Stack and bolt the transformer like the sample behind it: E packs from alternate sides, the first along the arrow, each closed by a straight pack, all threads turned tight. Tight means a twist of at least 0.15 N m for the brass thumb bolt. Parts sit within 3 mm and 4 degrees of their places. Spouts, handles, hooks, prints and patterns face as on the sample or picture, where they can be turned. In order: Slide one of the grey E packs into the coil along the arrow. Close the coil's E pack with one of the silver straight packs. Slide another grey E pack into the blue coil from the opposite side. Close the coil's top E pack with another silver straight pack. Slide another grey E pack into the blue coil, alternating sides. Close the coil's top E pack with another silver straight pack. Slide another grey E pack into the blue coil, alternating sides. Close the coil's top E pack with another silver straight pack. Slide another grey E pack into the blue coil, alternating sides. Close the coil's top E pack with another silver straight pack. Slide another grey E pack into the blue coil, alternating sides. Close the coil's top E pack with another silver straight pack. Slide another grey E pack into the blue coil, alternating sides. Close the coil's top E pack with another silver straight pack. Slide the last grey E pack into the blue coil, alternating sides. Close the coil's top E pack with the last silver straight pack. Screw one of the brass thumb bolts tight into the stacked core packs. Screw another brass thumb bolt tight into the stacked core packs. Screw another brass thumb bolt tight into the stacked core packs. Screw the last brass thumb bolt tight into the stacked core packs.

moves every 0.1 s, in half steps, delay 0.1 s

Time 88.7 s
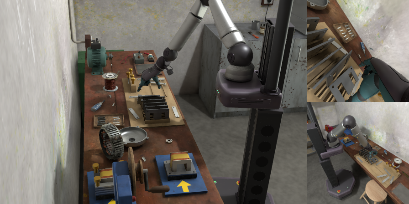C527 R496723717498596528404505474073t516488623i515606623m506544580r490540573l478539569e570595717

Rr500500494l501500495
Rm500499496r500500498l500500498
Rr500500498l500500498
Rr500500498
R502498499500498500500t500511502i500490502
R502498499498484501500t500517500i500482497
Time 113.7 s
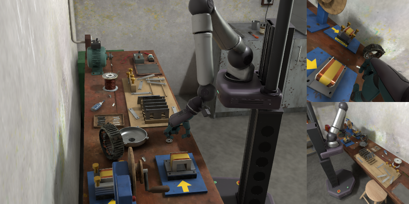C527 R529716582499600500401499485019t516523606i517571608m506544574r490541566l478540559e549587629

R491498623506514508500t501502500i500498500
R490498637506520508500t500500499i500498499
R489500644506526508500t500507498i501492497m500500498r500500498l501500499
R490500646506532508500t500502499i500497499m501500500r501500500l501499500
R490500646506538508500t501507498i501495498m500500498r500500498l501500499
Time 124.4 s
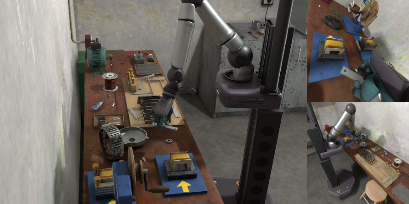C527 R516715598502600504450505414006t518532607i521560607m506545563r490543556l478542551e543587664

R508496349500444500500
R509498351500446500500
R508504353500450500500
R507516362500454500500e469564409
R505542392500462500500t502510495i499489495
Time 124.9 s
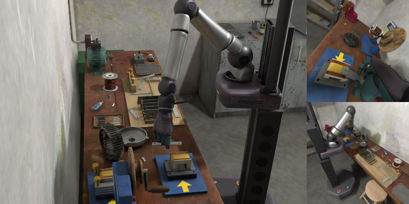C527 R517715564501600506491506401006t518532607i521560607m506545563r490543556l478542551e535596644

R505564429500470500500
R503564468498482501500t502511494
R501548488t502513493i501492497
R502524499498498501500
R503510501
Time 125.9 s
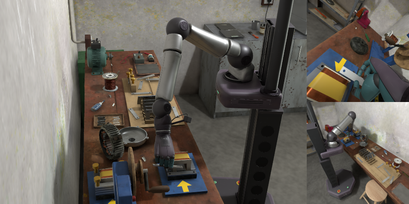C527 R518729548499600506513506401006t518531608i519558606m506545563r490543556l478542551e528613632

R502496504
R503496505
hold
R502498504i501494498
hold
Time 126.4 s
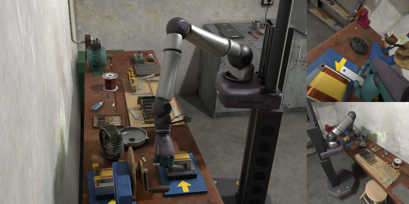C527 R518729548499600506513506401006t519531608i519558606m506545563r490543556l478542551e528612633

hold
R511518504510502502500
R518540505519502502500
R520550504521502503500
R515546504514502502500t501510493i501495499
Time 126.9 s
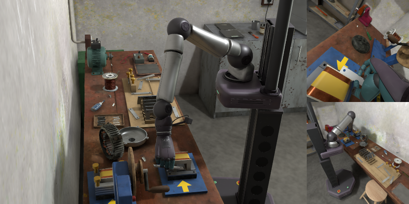C527 R519732549499599511512511401006t519532608i519559606m506545563r490543556l478542551e529612628

R509528505508500503500t500504498i500498500
Rt500499500i500501500
Rt500496500i499503499
R501498502500500500500t500495499i499505499
Rt500493500i499507500m500499505r500499502l500499504
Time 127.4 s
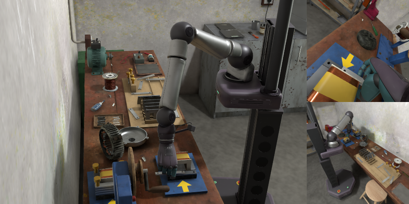C527 R521738550497598518511518402008t518530608i518560607m506545563r490543556l478542551e532614621

Rt499495500i499505501m500498507r500498506l500499503
Rt499499499m500498507r500499504l501498505
Ri500501501m500500506l501499502
Rt500502499m500500504r500500502l500500502
Rm500500503l500500502
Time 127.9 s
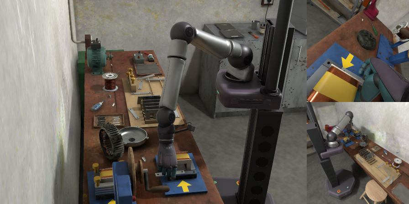C527 R521738550498598518511518402016t517525607i517567607m506543571r490541561l478540555e532614621

Rr500500502
Rr500500502l501500502
Rr500500502
Rt500505500i500495500r500499503l501499502
R503494503493500499500
R497490503484500499500i500495500
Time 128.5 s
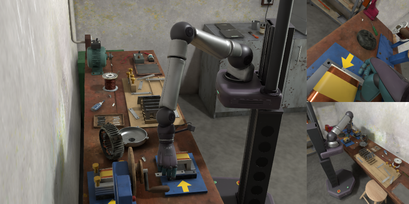C527 R521738550498598518511518402011t517528607i517565608m506543574r490541566l479539559e532614621

R469490499474500496500t500502500i500495500
R436492494470500496500i500495500
R412494490472500497500t500502500i500495500
R409496489479500498500t500503500i500497500
R430502492487500500500t500504500i500498500
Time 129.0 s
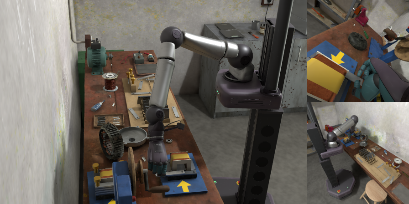C527 R510737547500600500512500401003t517532607i518558608m507543574r490540566l479539559e522623636

R458508495t500504500
R482514499t500503500
R496518500t500500499i500498499
R505516502t501503497i501494497m500500498r500500498l500501498
R512510503t500500499i500498499m499500500r500500499l500501500
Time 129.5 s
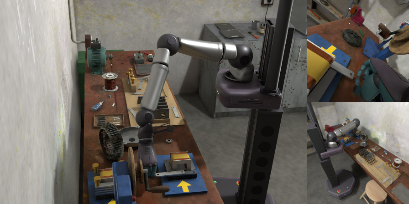C527 R502740546501600495512495401000t517536606i519556608m507543574r490540566l479539559e518632640

R518504505t501505498i501496498m500500498r500500498l500501499
R520500504t500500502i500503502m500500501r500500501l500500501
R525498506
R532498507i499503501
R537496509
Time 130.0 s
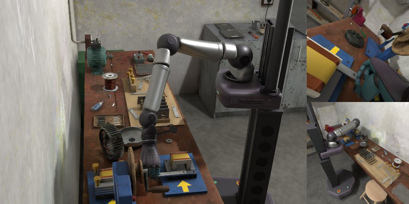C527 R506741547500600496512496401000t518538606i519555608m506543574r490540566l478539559e518632640

R539496508
R539496508
R537498509
R530498508
R523498507
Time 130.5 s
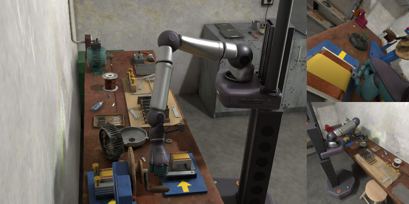C527 R514740549500600496512496401000t518538607i519556607m506543574r490540566l478539559e519629641

hold
hold
hold
R497492499500496500500
R491486495500488500500
R496484482500462500500
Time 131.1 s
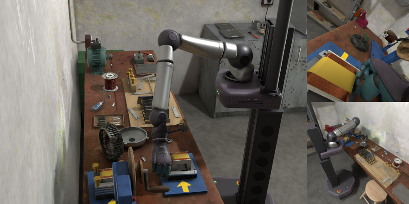C527 R516740549500600496512496401000t518538607i519556607m506543574r490540566l478539559e519628641

R506486471500436500500
R516488464500418500500e496560462
R522490466500410500500e504560441
R528492474500408500500
R533498485500408500500
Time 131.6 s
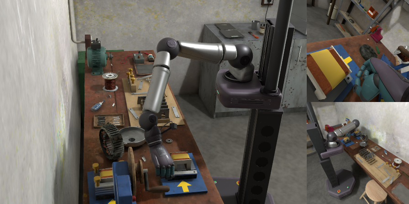C527 R517738543502600496556496417000t518538607i519556607m506543574r490540566l478539559e518637636

R537500494500410500500
R540502501502410499500
R544504504502408499500
R546504505502410499500
R551508510500422500500
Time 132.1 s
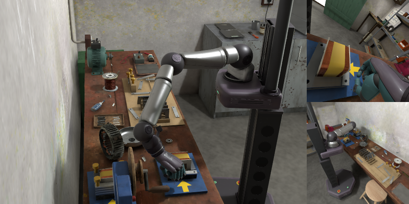C527 R525738541504600499596496473000t518538607i519556607m506543574r490540566l478539559e524648619

R553508515500440500500
R543510522500464500500
R530508522
R514506525
R505502524
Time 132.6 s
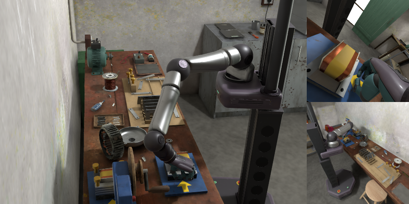C527 R534740544504600500599496515000t518538607i519556607m506543574r490540566l478539559e528649611

R500500520
R500498513
hold
R502496504
R503492497
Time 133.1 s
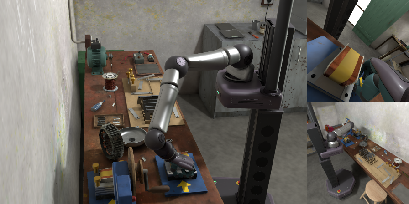C527 R534741547505600500599496515000t518538607i519556607m506543574r490540566l478539559e527648613

R503484492
R504462489
R504436494
R504410498
R503396501
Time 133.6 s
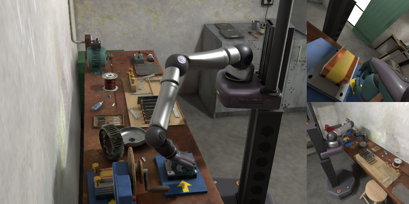C527 R535735546504600500599496515000t518538607i519556607m506543574r490540566l478539559e527644613

R501404502
R503426501
R501456502
hold
hold
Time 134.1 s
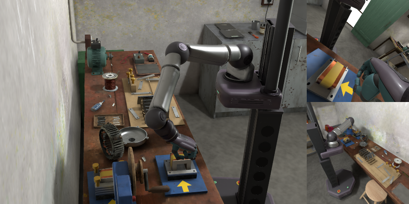C527 R535717545504600500599496515000t518538607i519556607m506543574r490540566l478539559e527633616

hold
R502492514503506501500t500494500i499506501
R499486531504516505500t499483501i498518500
R492476559509532509500t498482501i498519500e482454566
R487472581510550513500t498487501
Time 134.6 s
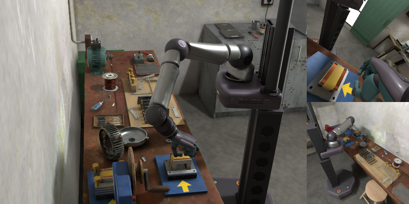C527 R534715549503600502600497509013t517527607i517568608m506543574r490540566l478539559e526631619

R482476601512568517500t498494499
R481484612512582521500t499497499
R481494617510590526500t500499499
R479498617506592532500
R479500617501592535500t501500500
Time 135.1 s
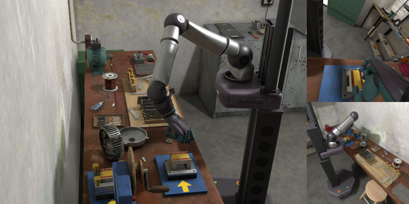C527 R529711572491599512588514454027t515518607i516576608m506543574r490540566l478539559e525611644

R480498619495590537500
R478498620491586533500
R476498621486582526500
R474500620478576514500
R472500621472570506500
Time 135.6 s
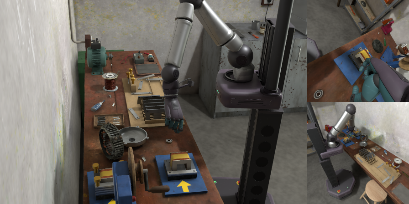C527 R523711598478596518535525410027t516518607i516576608m506543574r490540566l478539559e542587663

R473500618466562498500e532524661
R474498615462554493500e538550683
R473498618457548487500e554580704
R471498623451544480500
R468498631449542471500
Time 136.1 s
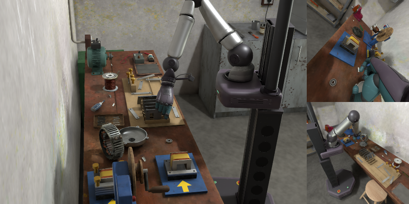C527 R516711623488599499491498400027t516518607i516576608m506543574r490540566l478539559e551593699

R467500634448540464500
R465500635451538456500
R466502632456538452500
R465504630461538448500
R467504630467540443500
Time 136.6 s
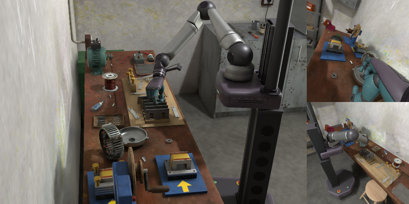C527 R509711652512592462456471415027t516518607i516576608m506543574r490540566l478539559e570617731

R467504630471544443500
R469502629478548442500
R471502632482552447500
R470502635484554450500
R471506639485558458500
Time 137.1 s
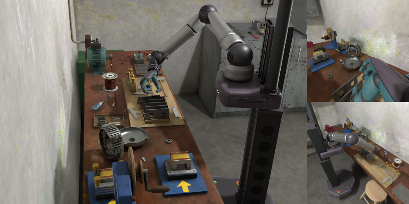C527 R502711680529572437419484444027t516518607i516576608m506543574r490540566l478539559e573622735

R472512640486558465500
R477534623488552475500
R483560593490544483500
R491570557493530490500
R497562528
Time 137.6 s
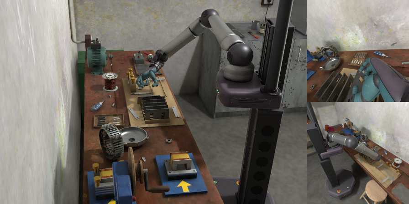C527 R495718707516559421402501481027t516518607i516576608m506543574r490540566l478539559e576629738

R500538509
hold
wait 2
R503498497
hold
R503508492
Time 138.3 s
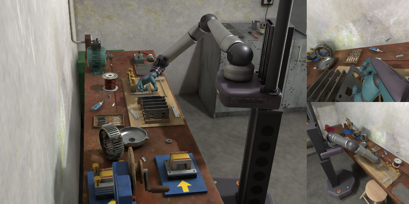C527 R495725709514558420401502485027t516518607i516576608m506543574r490540566l478539559e576635739

R505520482498500501500
R505530473496498502500
R506530471495498503500
R505522478
hold
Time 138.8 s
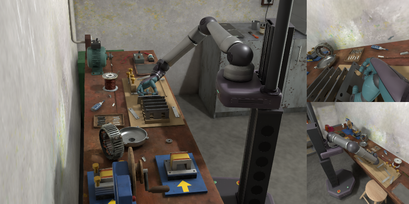C527 R496730705514556419401501484027t516518607i516576608m506543574r490540566l478539559e575639740

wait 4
R501500497
R502500495
hold
hold
hold
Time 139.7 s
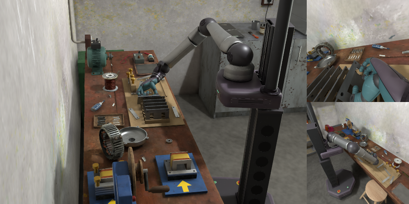C527 R496731704514556418401501484027t516518607i516576608m506543574r490540566l478539559e575641740

R503502492
R503506488497500499500
R504508485
R503506488
R503504492
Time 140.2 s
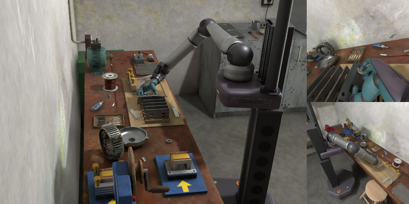C527 R496732702514555418401501484027t516518607i516576608m506543574r490540566l478539559e575642740

R503502492
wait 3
Rt500505500i500495500
hold
Ri500495500
Rt500501500
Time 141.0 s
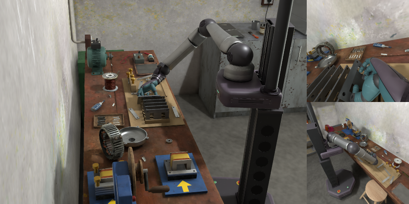C527 R496733701514555418401501484022t516521606i517572608m506543574r490540566l478539559e575642740

Rt500502499i500496498m500500499r500500499
Rm500500498r500500498l501500499
Rt501504499i501495499l501500498
Rm500500498r500500498
hold
Ri501494499l500500499
R503498497t500505498m500500499r500501499
R501496497i501493498m500500498r500501498l500501499
R502492499t500506498l500501499
R502486499t500507498i501492497l500500499
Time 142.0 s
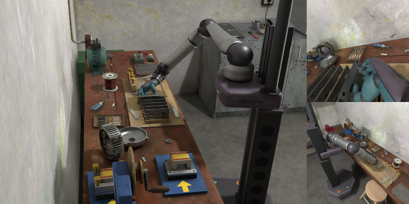C527 R496733701514555418401501484021t516521607i517571608m506543570r490541562l479540556e575642740

R502480499t501508498i501490497r500500499l500500499
R501482502
Rt502510497i502489496m500501499r500500499
R500494500
Rt502512496i502488495m500500498r500501499l501500499
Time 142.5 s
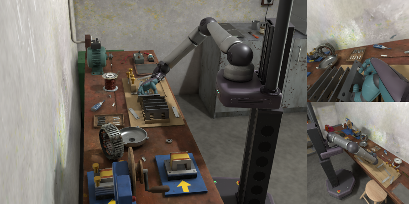C527 R496730702514555418401501484021t516521607i517571608m506544569r490541561l478540555e576640740

hold
R502496499t502513495i502486494m500500499r500501499
R503494505502500499500
R501492513504500500500t502515495i503485493m500501499r500500499l500501499
R502492523514500502500
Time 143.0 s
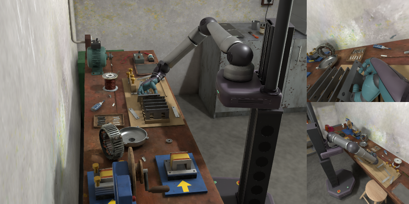C527 R496730702514555418401501484021t516521607i517571608m506544567r490542560l479540554e576640740

R502494532522500505500
R504496533528500505500t502517494i503484492m500500499r500500499l500500499
R505496531531500506500
R504496529531500506500t502518493i503483491m500500499r499501498l500500499
R506496528531500506500
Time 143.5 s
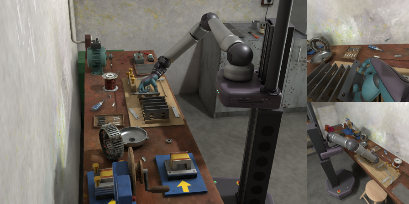C527 R497730709512570429401501484021t516521607i518571608m506545565r490542558l478541553e577634739

R506498528530500504500t502519493i502481491m500500499
R505498526533500505500
R504498529531500506500t502521492i503481490m500500499l500500499
R505498531531500506500
R504498529524500504500t502522491i504480490m500500499r500501499l500501499
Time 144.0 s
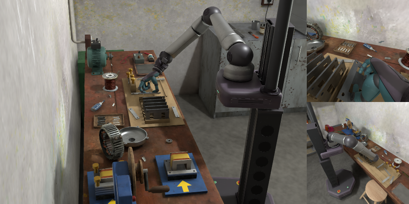C527 R497731717509585448401501484021t516521608i517570608m506545564r489543557l478541552e579625738

R503498521517500503500
R503496512509500500500
hold
R502496499
hold
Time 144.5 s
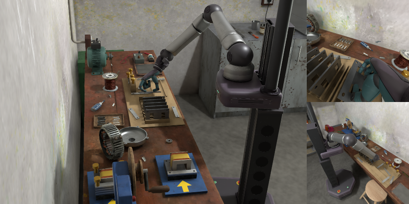C527 R497731721508590457401501484021t516521608i517571609m506545563r490543556l478542551e579622737

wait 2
R501500497505500502500
R503504497512502501500
R505510496519506502500
R505512496526508504500
R504514494530508504500
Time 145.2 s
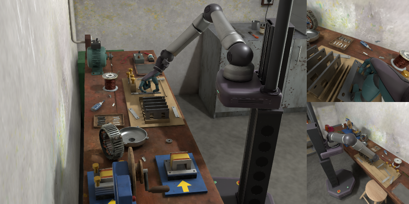C527 R498733721507592462401501486021t516521608i517571609m506545563r490543556l478542551e580621736

R503512492532508503500
R503512492532508503500
R503514492531510501500
R502518495528508503500
R502520495522506501500
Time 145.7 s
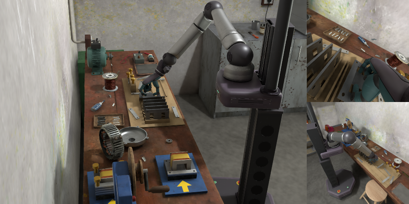C527 R498737721503599484400501493021t516521608i517571609m506545563r490543556l478542551e579617735

R502518495515504500500
R501514497t502517494i502484493
R501508497t501506498i501494498
Rt500499500i500501500
Rt499497500i500503500
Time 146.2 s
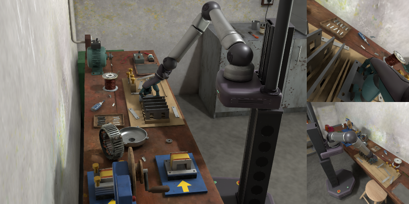C527 R498741721502600495400502496021t517521607i517571609m506545563r490543556l478542551e576618734

Rt497495500i499506500
Rt499496500i499507500m500499505r500498504l501498503
Ri499504499m500500506r500499504l500499503
Rt500500499i499503499m500500506r500499504l500499504
Rm500500506r500500504
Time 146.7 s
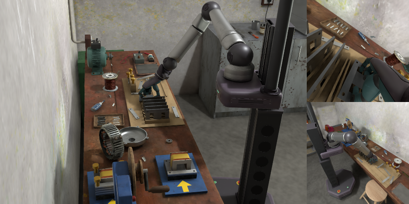C527 R498741720502600495400502496029t515517607i516577608m506544568r490542559l478541554e576618734

R502498499t501501499i500501500r500500502
R502494499t501500500r500500502l501500502
R502486499m500500501r500500502
R502478499500496500500i500499500m500500501
R502472499498482501500l500500501
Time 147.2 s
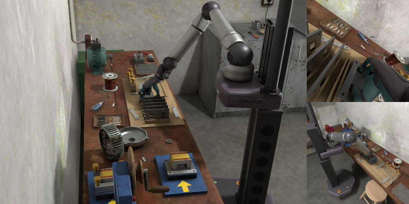C527 R498741721502600495400502496029t516517607i516578607m506544573r490542563l478540557e576617734

R501470497498462501500r500499501
R502474499496438500500l500499501
R502482499496422500500r500499501e494518505
R502488499495412498500r500499501e480528505
R502490499495408498500l501500501
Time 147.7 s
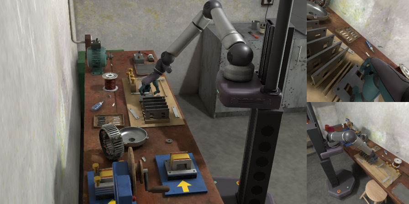C527 R498735720504600494407502464028t516517607i516577607m506544574r490541565l478540558e578616734

R501490497494408496500
R501490497496408495500l501500501
R501490497497410495500
R501492497497410495500
R502492495497410493500
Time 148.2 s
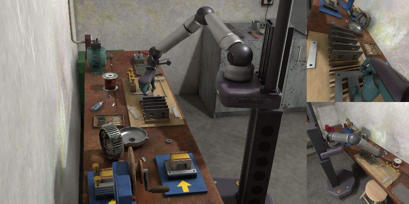C527 R498733721510599496453501412028t516517607i516577607m506544574r490540566l479539560e568625734

R502492495498408492500
R502490495501408493500
R502490495501408493500
R502490495501410493500
R502492495501410493500
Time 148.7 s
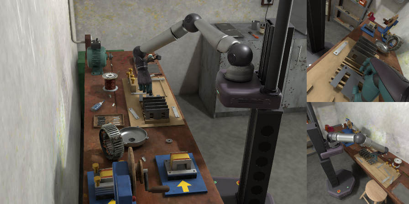C527 R498732720515599505522501403028t516517607i516577607m506544574r490540566l479539560e552632726

R504492494504410494500
R504492494505408496500
R505490496505408496500
R505490496505408496500
R505488496505410497500
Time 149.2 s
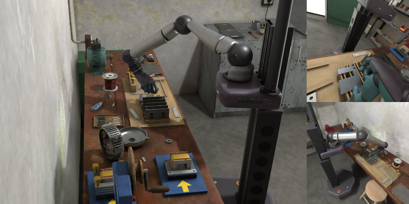C527 R498730720511598516581501441028t516517607i516577607m506544574r490540566l479539560e540631716

R505490496505412497500e488460470
R505490496506426499500
R504492498504442498500
R502494499502466499500
R502496499
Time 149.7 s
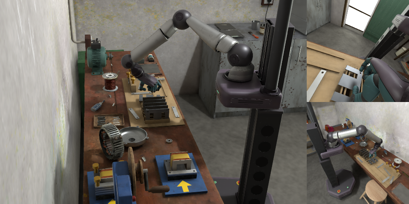C527 R498728720500597524600501499028t516517607i516577607m506544574r490540566l479539560e538623710

hold
hold
R502518499
R500536500502502499500
R500550500502504499500
